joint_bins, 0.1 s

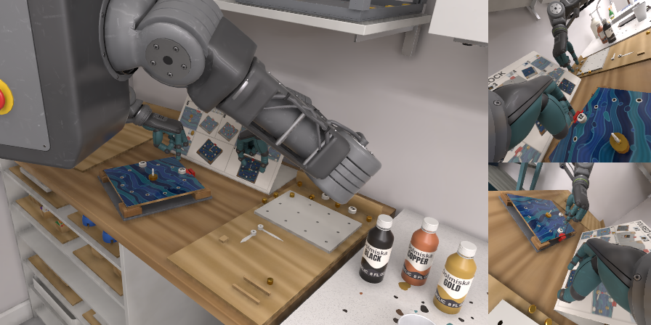R joints 20 50 -29 96 77 -60 -51, 518 -281 1002, 8 -4 -100, 42 91 0, 31, tips 15 11 125, 16 72 126, 7 43 74, -10 40 66. L joints 58 24 -87 75 108 -29 -55, 537 -60 983, 6 -29 -95, -19 94 -30, 0, tips 21 -44 80, 17 -48 125, 7 -44 74, -10 -40 66. Torso joints 621. Base. Camera -503 -438 1522, 88 15 -45, 20 -98 6

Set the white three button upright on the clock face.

124 133 133 122 139 127 110 57 128 130 128 128 128 128 128 128 128 128 128 128 124 126 131 124 129 128 122 0 128 128 128 128 128 128 128 128 128 128 128 128 128 128 128 128
